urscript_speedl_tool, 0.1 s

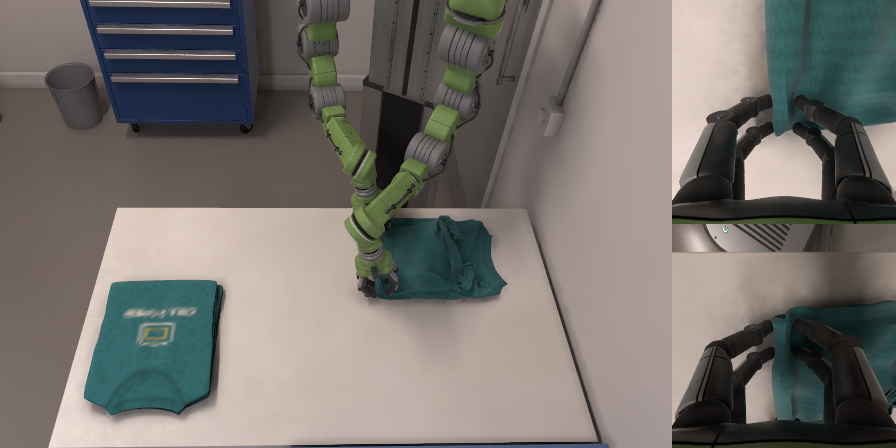R 148 1317 1157, 23 97 1, 97 -23 1, 19, tips 18 -18 146, 18 18 147, -18 18 146, -18 -18 146. L 153 1316 944, 22 97 1, 97 -22 6, 21, tips 19 19 147, 18 -19 147, -18 -19 147, -18 19 147. Base. Camera 1336, 2 75 66, 100 -3 0

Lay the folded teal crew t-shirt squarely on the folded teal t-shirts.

speedl(in_tool([0.003, -0.008, 0.002, 0.00, 0.00, 0.00]), a=5) # right
rq_move(255) # right
set_thumb([0.000, 0.118, -0.067]) # right
set_index([0.000, -0.154, -0.102]) # right
set_middle([0.000, -0.156, -0.105]) # right
set_ring([0.000, 0.151, -0.104]) # right
speedl(in_tool([-0.001, -0.005, 0.000, 0.00, 0.00, 0.00]), a=5) # left
rq_move(255) # left
set_thumb([0.000, -0.084, -0.040]) # left
set_index([0.000, 0.112, -0.066]) # left
set_middle([0.000, 0.112, -0.066]) # left
set_ring([0.000, -0.113, -0.068]) # left
set_base([0.000, 0.000, 0.00])
